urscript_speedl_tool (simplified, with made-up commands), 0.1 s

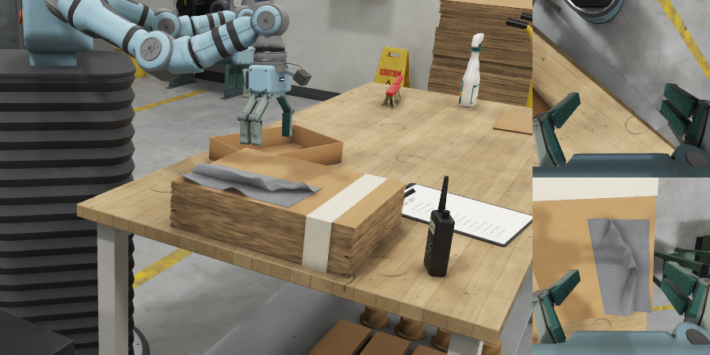R 32 392 1348, 6 99 -14, -54 -8 -84, 120. L -49 482 2161, 0 100 0, -28 0 96, 120. Camera 588, 2 33 94, 100 -6 0

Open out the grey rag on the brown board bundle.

right: speedl(in_tool([0.004, -0.008, 0.002, 0.00, 0.00, 0.00]), a=5)
right: rq_move(0)
left: speedl(in_tool([0.000, 0.000, 0.000, 0.00, 0.00, 0.00]), a=5)
left: rq_move(0)
